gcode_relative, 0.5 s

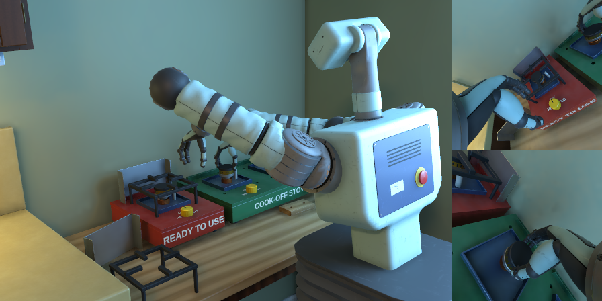R 710 -108 144, 2 3 -100, 97 26 3, 51, tips 12 9 105, 21 72 106, 5 72 105. L 529 164 263, 0 0 -100, -98 -18 0, 50, tips 13 -8 104, 20 -71 105, 6 -71 106. Base. Camera -661 1021 724, 74 -61 -28, -64 -76 -4

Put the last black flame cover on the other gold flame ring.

T1 G91 G1 X0.0 Y0.0 Z0.0 A0.0 B0.0 C0.0 S56.4
T1 M100 (thumb) -0.6 -23.1 2.3
T1 M100 (index) 0.9 12.2 0.2
T1 M100 (middle) 0.1 13.3 2.0
T2 G91 G1 X0.0 Y0.0 Z0.0 A0.0 B0.0 C0.0 S50.1
